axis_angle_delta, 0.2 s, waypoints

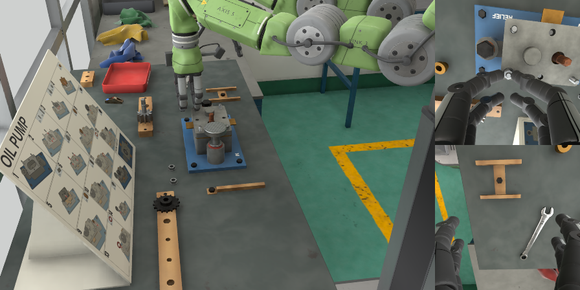R 444 -433 111, 0 0 -100, 100 1 0, 126, tips 18 -74 147, 18 74 146, -18 74 147, -18 -75 147. L 538 -162 90, 0 0 -100, -9 100 0, 9, tips 18 12 147, 18 -13 147, -18 -12 147, -18 12 146. Base. Camera 584 834 606, -10 -84 -54, -99 12 -2

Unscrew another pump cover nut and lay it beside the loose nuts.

right position: 0.0 0.0 0.0; thumb: 0.0 0.0 -0.1; index: 0.0 0.0 0.0; middle: 0.0 0.1 0.0; ring: 0.0 0.0 0.0
left position: -0.1 -0.9 0.0; rotation: 0.00 0.00 -1.00 29.4; gripper: 0.9; thumb: 0.0 0.0 0.0; index: 0.0 0.0 0.0; middle: 0.0 0.0 0.0; ring: 0.0 0.0 0.0
base: 0.0 0.0 0.0
